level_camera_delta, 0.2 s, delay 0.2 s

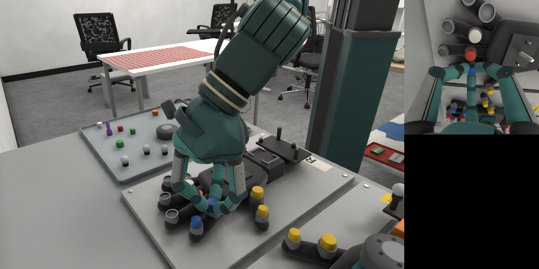R 8 275 309, 0 100 0, 98 0 22, 11, tips 0 -13 151, 13 7 152, -12 7 151. Base. Camera 332, -1 47 88, 100 3 0

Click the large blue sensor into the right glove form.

R500503500500500500504t500497500i502502500m499501500 B500500500
